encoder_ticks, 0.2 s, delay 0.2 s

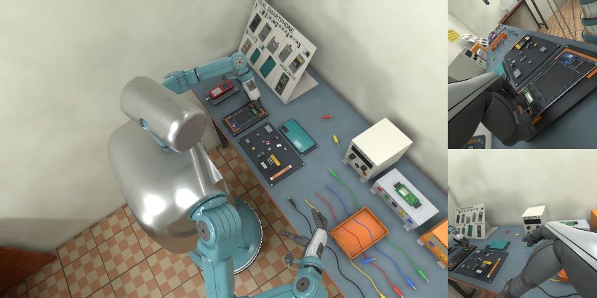R joints -29 29 56 132 105 -82 15, 268 -325 226, 0 82 -57, 100 0 0, 96, tips 15 -12 123, 21 106 124, 4 106 125. L joints 40 40 -35 77 85 -80 -77, 470 260 24, 1 0 -100, 0 100 0, 9, tips 18 -30 106, 18 -64 108, 6 -44 74. Torso joints 330. Base. Camera 98 -472 1224, 10 46 -88, 84 -52 -17
1713,2375,2686,3545,3248,1120,2221,96,15,-12,123,21,106,124,4,106,125,2498,2507,1653,2929,3018,1139,1173,9,18,-30,106,18,-64,108,6,-44,74,330,0,0,2048

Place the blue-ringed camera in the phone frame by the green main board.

1712,2375,2686,3545,3248,1120,2220,96,15,-12,123,21,106,124,4,106,125,2487,2499,1638,3045,2983,1146,1293,7,18,-31,106,17,-63,108,6,-44,74,330,0,0,2048
